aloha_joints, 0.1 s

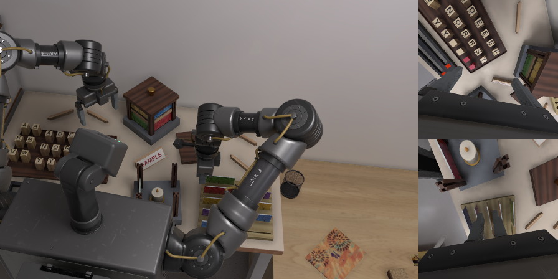R joints 130 31 -121 132 -62 20 -92, 407 -220 141, 0 0 -100, 99 15 0, 20. L joints 133 12 -130 96 -57 39 -138, 540 150 201, 0 0 -100, 78 -62 0, 110. Torso joints 720. Base. Camera -411 -260 1266, 65 3 -76, 15 -98 10
[2.316, 0.215, -2.261, 1.676, -0.995, 0.673, -2.414, 1.00, 2.274, 0.548, -2.107, 2.307, -1.075, 0.349, -1.603, 0.18, 0.720, 0.000, 0.000, 0.000]

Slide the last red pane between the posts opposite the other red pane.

[2.315, 0.214, -2.262, 1.673, -0.995, 0.674, -2.415, 1.00, 2.212, 0.624, -2.188, 2.206, -1.103, 0.288, -1.770, 0.18, 0.720, 0.000, 0.000, 0.000]
